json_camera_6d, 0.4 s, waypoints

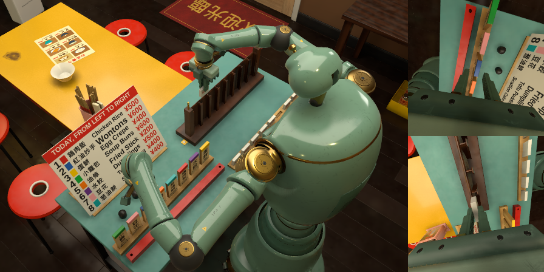R 0 -193 1493, 0 59 80, 78 50 -37, 11. L -196 211 1277, 0 60 80, -77 -51 37, 31. Base. Camera 2119, 1 -60 -80
{"right": {"position": [0.000, -0.193, 1.493], "rotation": [0.626, -0.627, 0.463, 0.780, 0.503, -0.373], "gripper": 0.011}, "left": {"position": [-0.196, 0.211, 1.277], "rotation": [-0.633, 0.620, -0.464, -0.774, -0.510, 0.374], "gripper": 0.031}, "base": [0.000, 0.000, 0.000]}

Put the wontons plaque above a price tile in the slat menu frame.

{"right": {"position": [0.000, -0.191, 1.498], "rotation": [0.626, -0.627, 0.463, 0.780, 0.505, -0.370], "gripper": 0.000}, "left": {"position": [-0.197, 0.213, 1.281], "rotation": [-0.633, 0.621, -0.463, -0.775, -0.510, 0.374], "gripper": 0.031}, "base": [0.000, 0.000, 0.000]}
